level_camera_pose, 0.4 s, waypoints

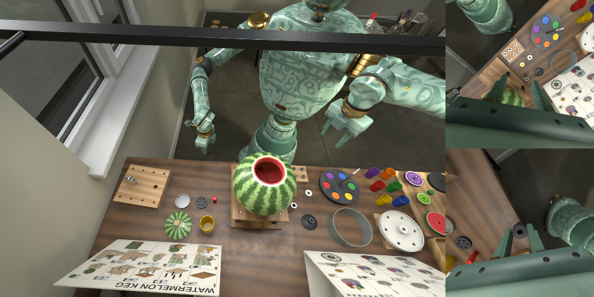R -68 776 528, 0 100 0, 30 0 96, 31. L 370 518 401, 0 100 -1, 54 -1 -84, 50. Base. Camera 877, 1 83 56, 100 -1 0
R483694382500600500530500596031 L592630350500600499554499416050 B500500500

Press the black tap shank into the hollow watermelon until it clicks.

R483694382498600500529501596017 L593630350499600499554499416050 B430554477
